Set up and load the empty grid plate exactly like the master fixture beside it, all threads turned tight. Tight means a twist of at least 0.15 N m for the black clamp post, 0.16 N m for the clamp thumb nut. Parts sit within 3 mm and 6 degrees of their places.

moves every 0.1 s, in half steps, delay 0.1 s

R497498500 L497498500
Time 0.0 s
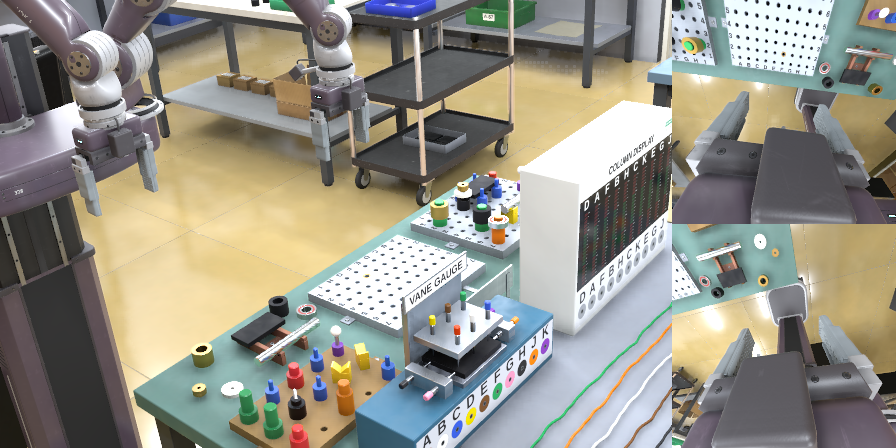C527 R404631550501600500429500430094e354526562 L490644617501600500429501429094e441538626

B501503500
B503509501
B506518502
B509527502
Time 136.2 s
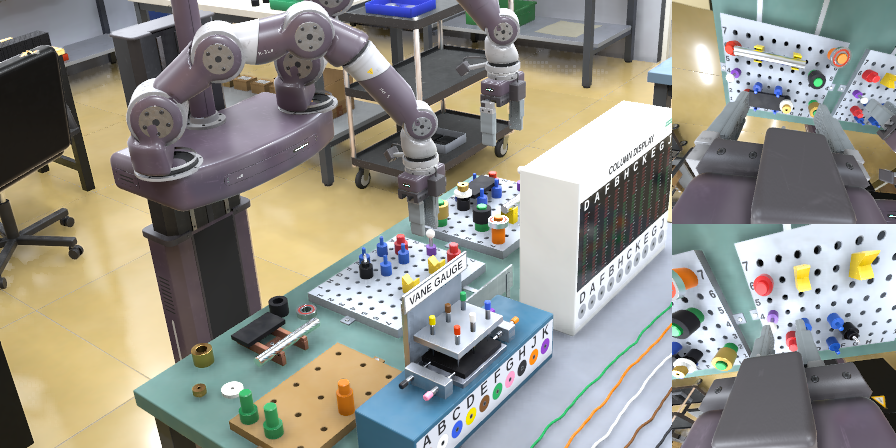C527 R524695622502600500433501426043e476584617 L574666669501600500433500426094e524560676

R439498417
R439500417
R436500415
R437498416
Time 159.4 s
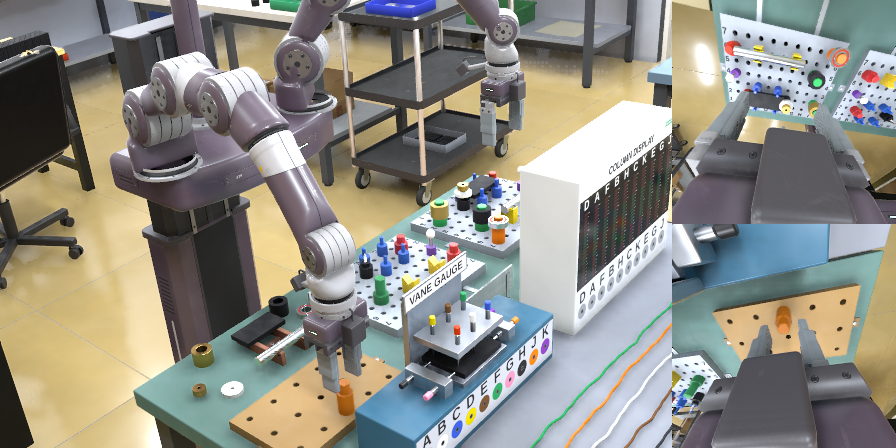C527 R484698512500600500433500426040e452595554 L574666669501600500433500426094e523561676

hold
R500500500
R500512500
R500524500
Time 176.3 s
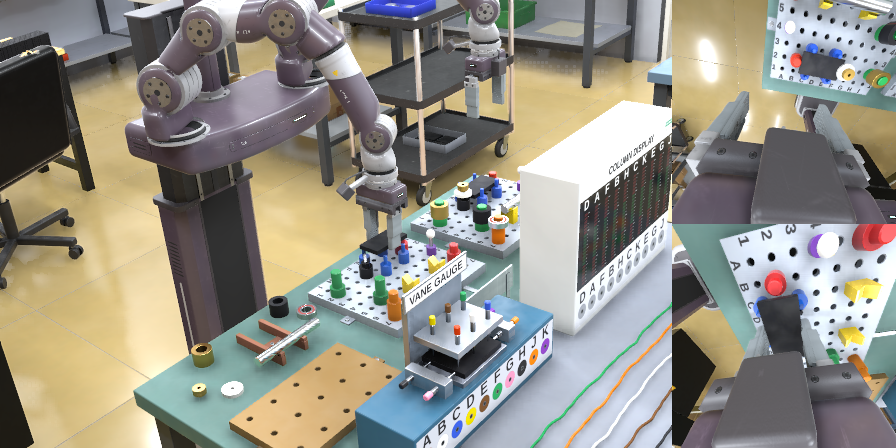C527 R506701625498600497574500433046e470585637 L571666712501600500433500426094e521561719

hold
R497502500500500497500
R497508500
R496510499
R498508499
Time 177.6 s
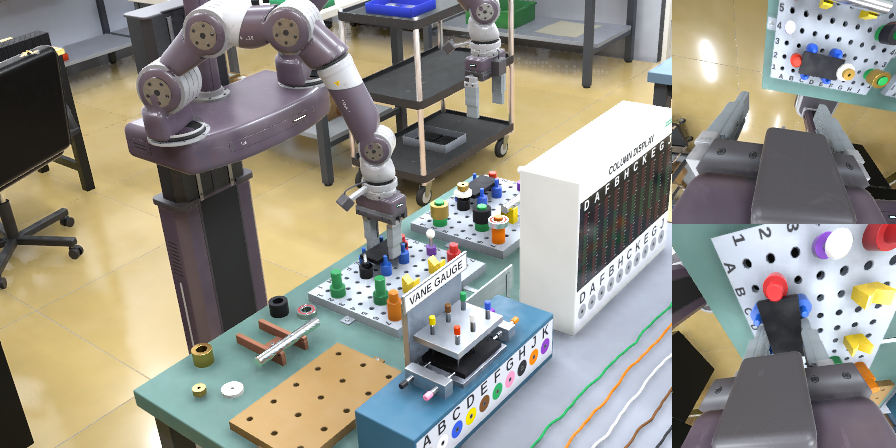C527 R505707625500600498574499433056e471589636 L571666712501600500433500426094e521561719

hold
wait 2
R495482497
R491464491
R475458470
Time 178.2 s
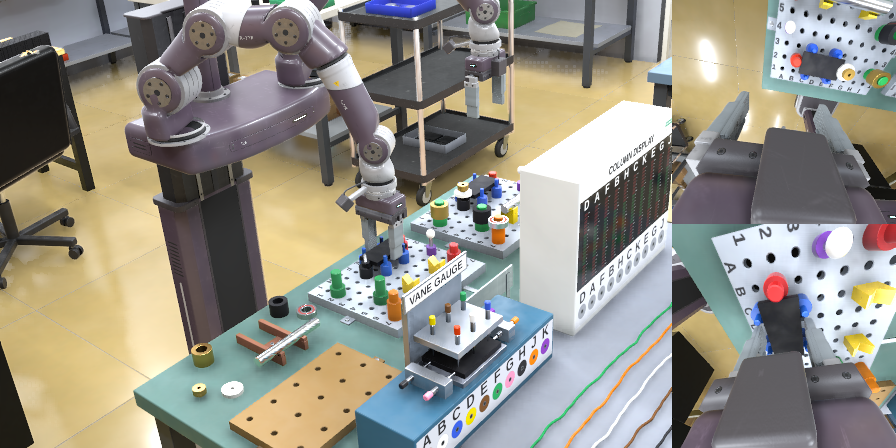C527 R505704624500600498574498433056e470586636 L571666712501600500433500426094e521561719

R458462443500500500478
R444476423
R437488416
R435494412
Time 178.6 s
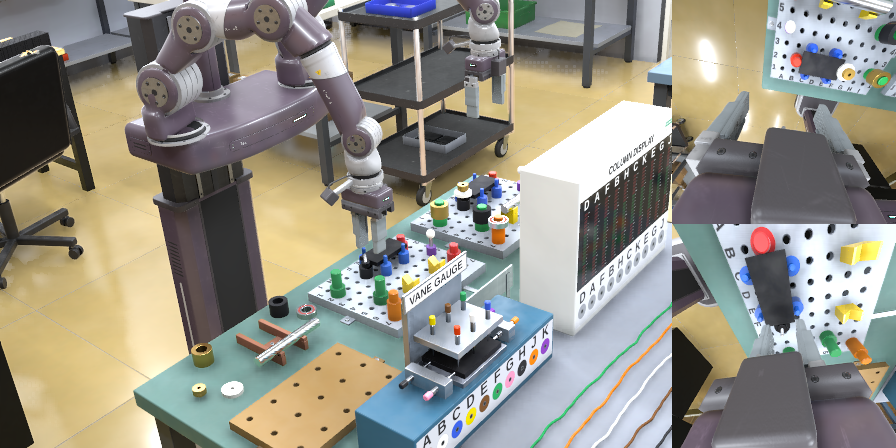C527 R496698611500600498574498433034e462580626 L571666712501600500433500426094e521561719

R435498409500500500500
R434500411
R434500411500500500500
R435498409
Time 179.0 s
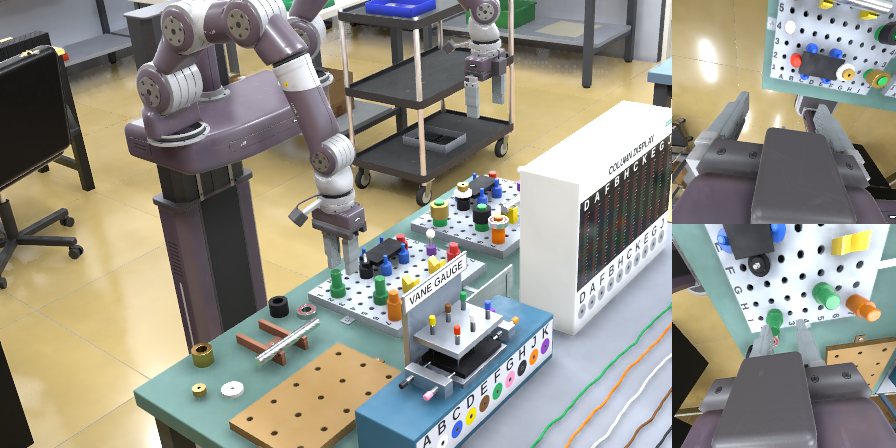C527 R482697591501600499574499433034e453580613 L571666712501600500433500426094e521561719

R433498408
R435502409
R437508413500500500500
R442518419
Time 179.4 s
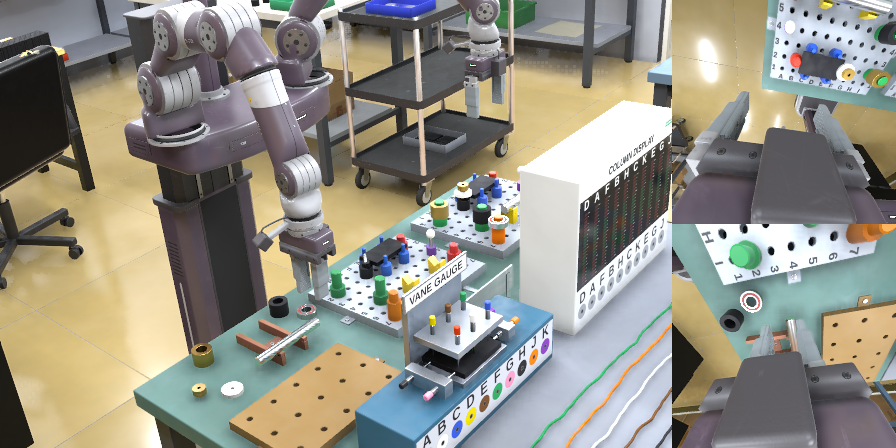C527 R468698571501600499574499433034e443583601 L571666712501600500433500426094e521561719

R450528432
R469532458499500502500
R484530481
R495518497
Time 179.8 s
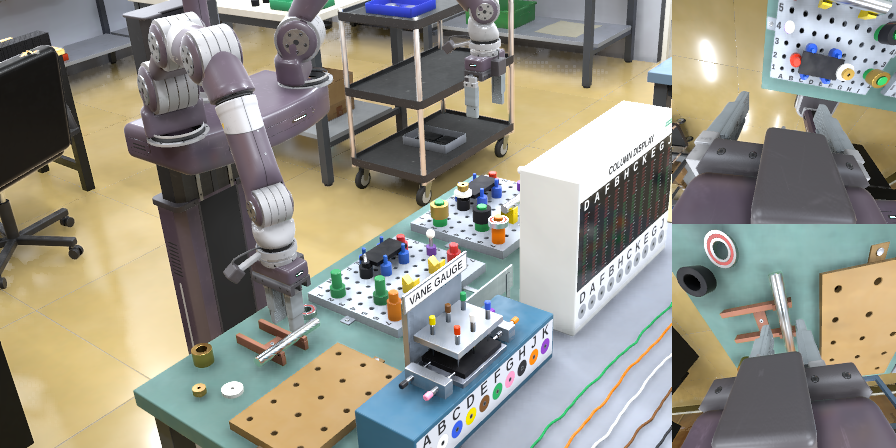C527 R459704559500600500574499433034e439590594 L571665712501600500433500426094e521561719

hold
hold
hold
R499516502
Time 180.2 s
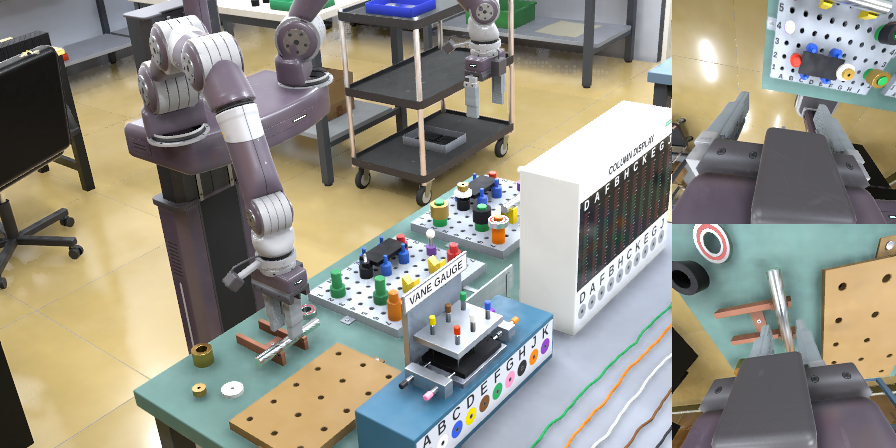C527 R459705559500600499574499433034e439591594 L571666712501600500433500426094e521561719

R499530502500498500500
R499532502
R499526502
R499512502
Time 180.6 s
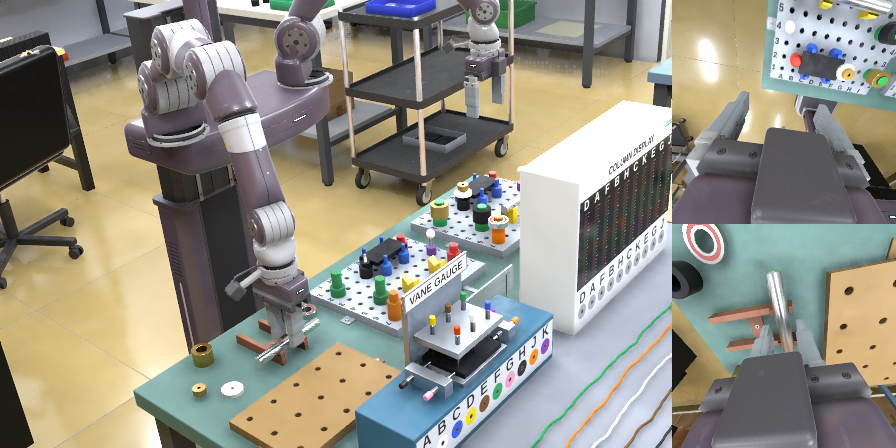C527 R459712559500600499575500434034e440596593 L571666712501600500433500426094e521561719

R499502502
hold
R499498502498500499466
hold
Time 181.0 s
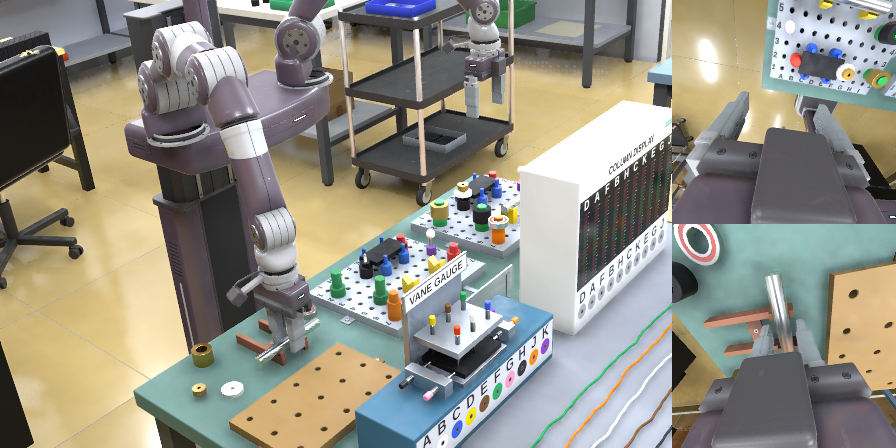C527 R459713559500600499575499434029e440596593 L571665712501600500433500426094e521561719

hold
hold
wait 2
R499482502
R504462505
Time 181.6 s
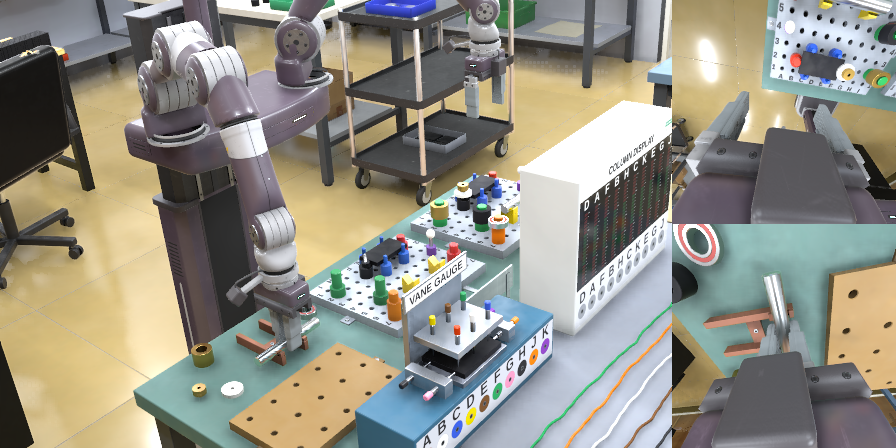C527 R459712559500600499575499434018e440595593 L571666712501600500433500426094e521561719

R520446514
R537438527
R557444541
R572458551
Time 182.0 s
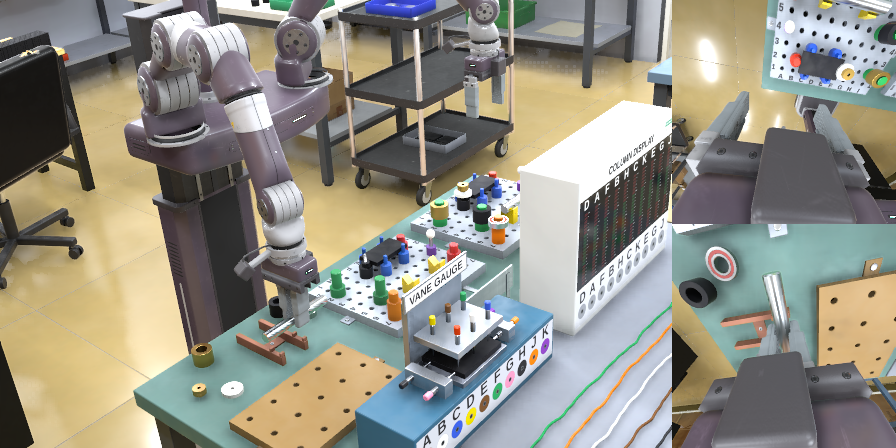C527 R467700565500600498575498433018e444586599 L571665712501600500433501426094e521561719

R580472557503500500500
R580480557
R581488558
R583492559
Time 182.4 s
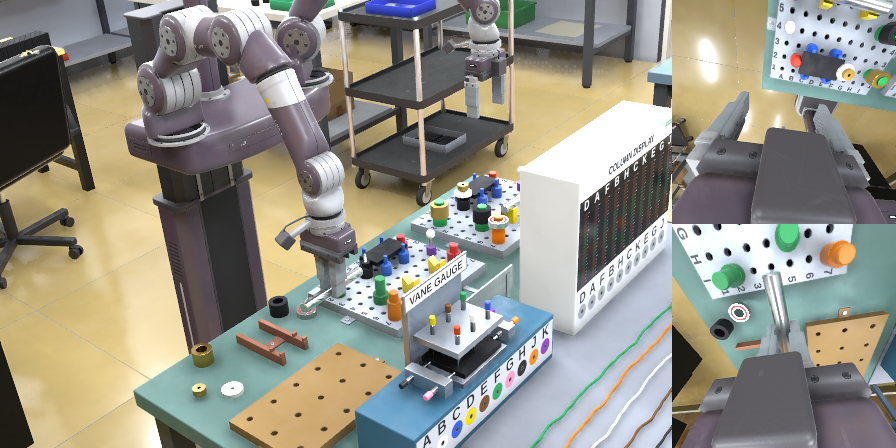C527 R486696577500600499575499433018e454584608 L571666712501600500433501426094e521561719

R581494558
R581496558
R581498558
R583498559
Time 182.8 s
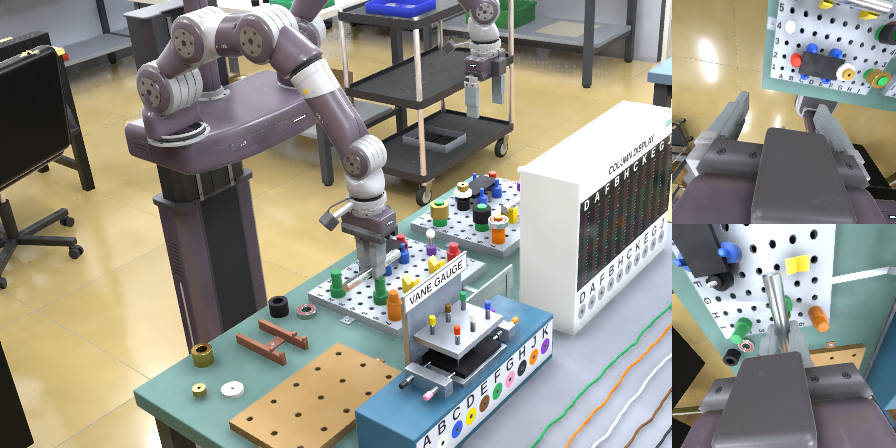C527 R504696590500600499575500433018e463587617 L571666712501600500433500426094e521561719

R583500559501502498500
R581502558
R572512551
R557522541
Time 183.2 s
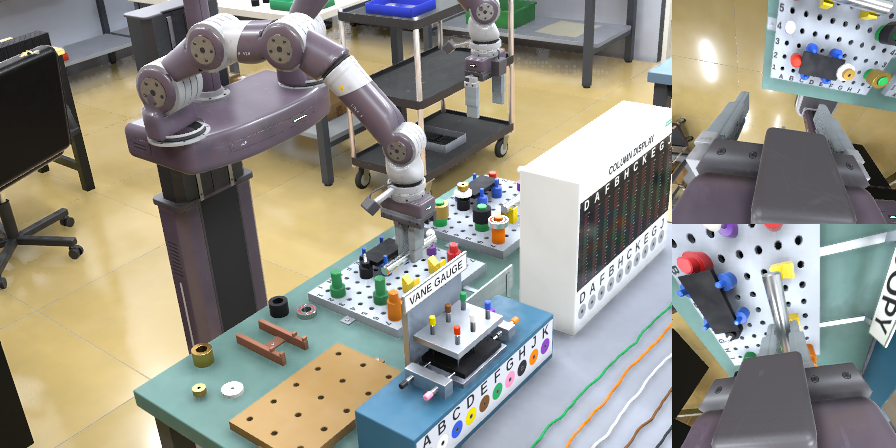C527 R522697602500600500574500433018e472595625 L571666712501600500433500426094e521561719

R534526524
R513524509
R503512502
R497502500
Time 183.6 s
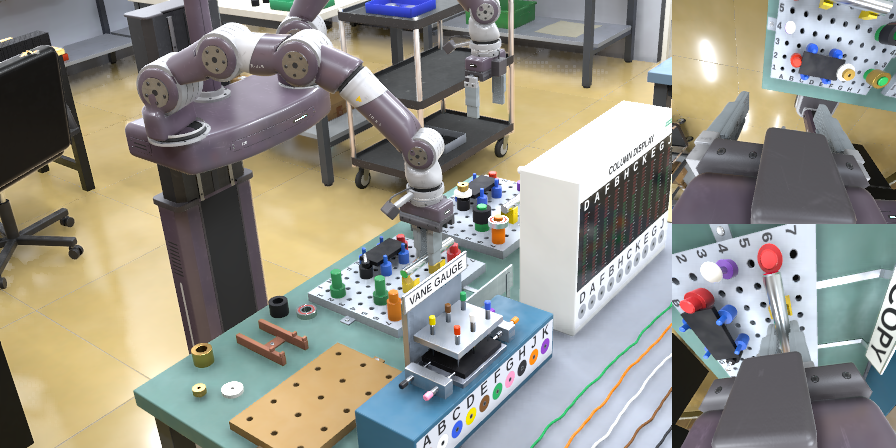C527 R527703606501600500574500433018e475602627 L571666712501600500433500426094e521561719

hold
hold
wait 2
R496500499497498500500
R496502499
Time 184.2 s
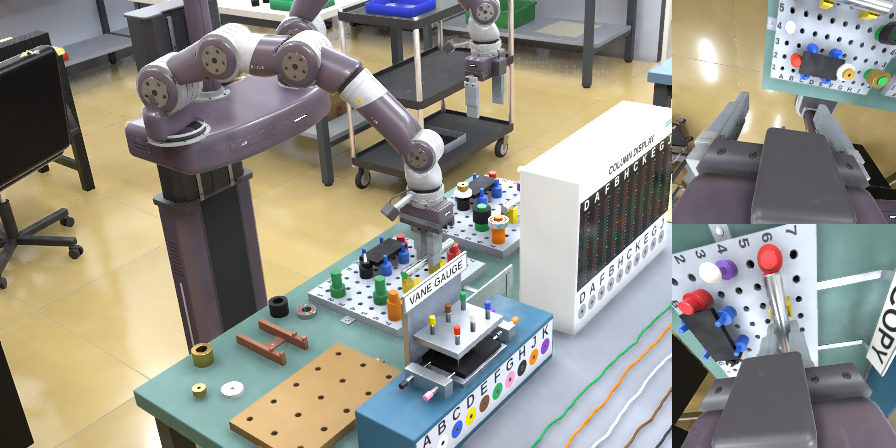C527 R527703606501600500574499433018e475602627 L571666712501600500433500426094e521561719

R496504502499500502500
R497506500
R497506500
R498506499
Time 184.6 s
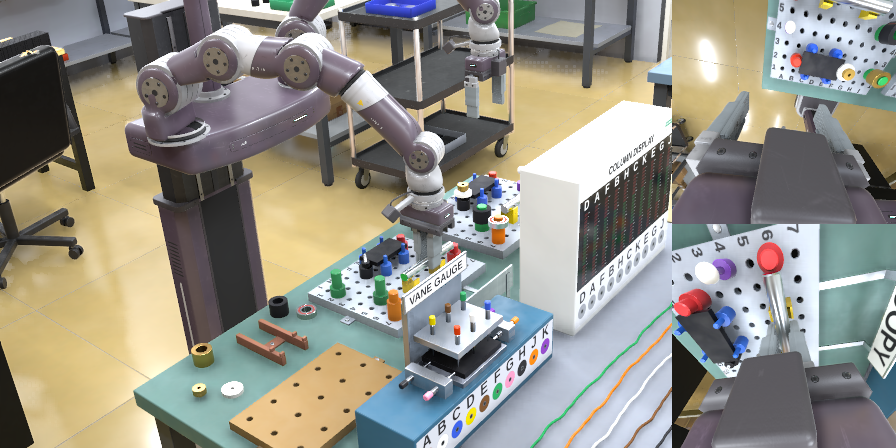C527 R527705606500600499574500433018e476604627 L571666712501600500433500426094e521561719

R497506500500500500510
R496502499
hold
hold
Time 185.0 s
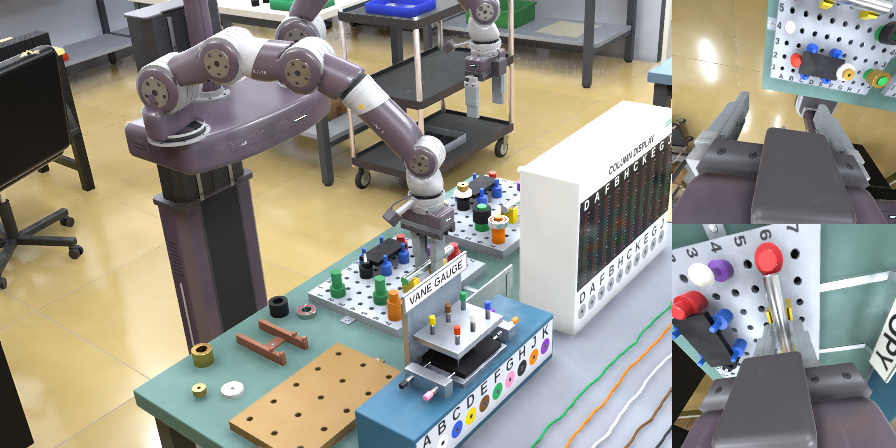C527 R527706606500600499574499433028e476605627 L571666712501600500433500426094e521561719

R497500500
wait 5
R496498499
hold
R496498499
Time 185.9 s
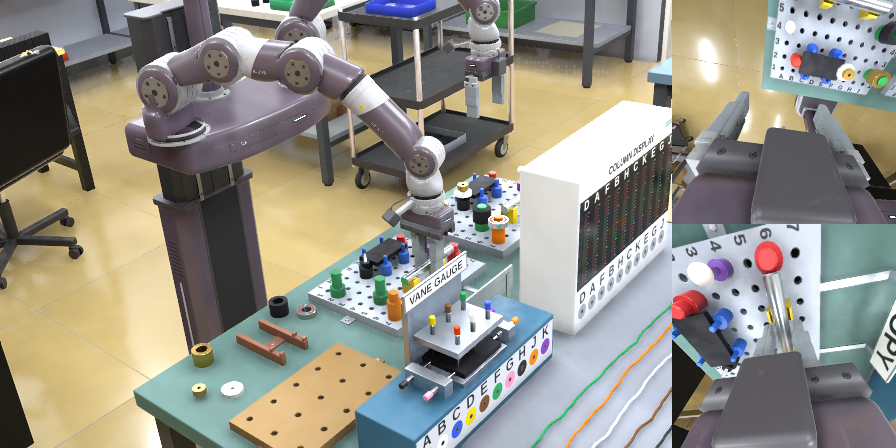C527 R526706606500600499574500433028e476605627 L571666712501600500433500426094e521561719

hold
hold
R496482499
R491464496498502499500
R474454484498510499500
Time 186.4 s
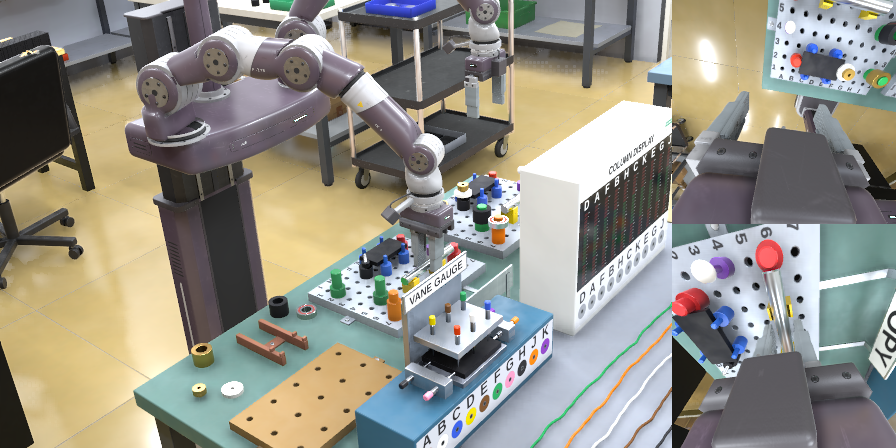C527 R526703605500600498574499433028e475602627 L571666712501600500433500426094e521561719

R453454469500518500500
R436464452503528500500
R424476441503536500526
R418486439500540500500
